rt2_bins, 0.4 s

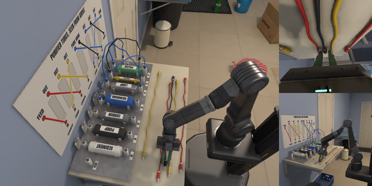R 443 275 24, -2 69 -72, -100 -2 0, 18. Base. Camera 517 608 999, 11 -60 -79, -99 -17 0

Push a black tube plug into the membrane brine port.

0 129 128 125 128 128 128 213 128 128 128
